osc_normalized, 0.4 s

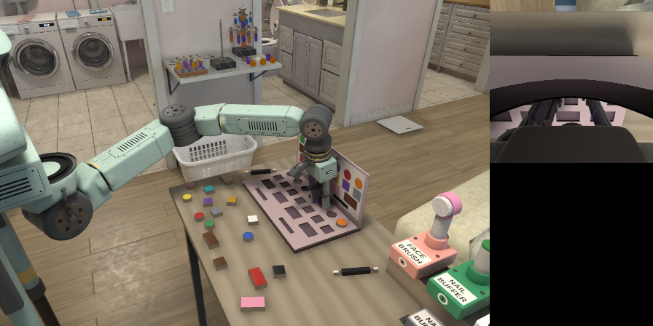R 833 -221 880, 16 -4 -99, -22 -97 0, 26. Base. Camera 202 -755 1492, 49 70 -52, 81 -59 -3

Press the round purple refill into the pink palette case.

[0.001, 0.001, 0.100, -0.004, -0.004, 0.002, 0.32, 0.000, 0.000, 0.000]
